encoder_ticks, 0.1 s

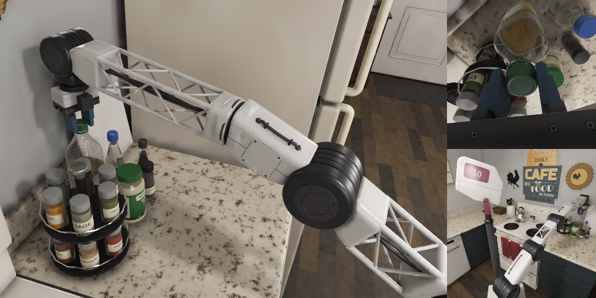R joints -34 54 1 29 0 95 12, 1013 668 285, 1 0 -100, 37 -93 0, 35. Camera 144 801 816, 68 -45 -58, -50 -86 9
1662,2666,2059,2379,2048,3132,2189,35

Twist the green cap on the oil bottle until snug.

1662,2658,2070,2396,2051,3114,2320,26
